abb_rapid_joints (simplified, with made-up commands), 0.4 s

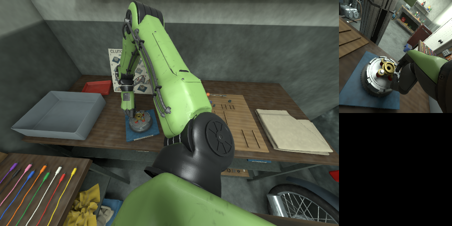R joints -60 138 84 63 33, 423 -345 96, 0 2 -100, -43 90 2, 5, tips 17 32 106, 18 62 108, 6 43 74, -10 40 66. Torso joints 712. Base. Head -66 52. Camera 81 -69 610, 25 -56 -79, -91 -41 0
MoveAbsJ [-59.6,137.9,83.8,63.1,32.8], v10, fine, tool0;
g_MoveTo 5.2;
Set_thumb [17.4,32.3,106.2];
Set_index [17.7,62.0,108.4];
Set_middle [6.1,43.1,74.2];
Set_ring [-9.8,40.4,65.8];
Set_torso [711.8];
Set_base [0.0,0.0,0.0];
Set_head [-66.0,52.1];

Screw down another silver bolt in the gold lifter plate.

MoveAbsJ [-59.7,138.2,83.6,63.3,32.6], v10, fine, tool0;
g_MoveTo 0.0;
Set_thumb [17.4,36.8,106.2];
Set_index [18.7,56.5,107.4];
Set_middle [5.7,43.3,73.8];
Set_ring [-9.8,40.4,65.9];
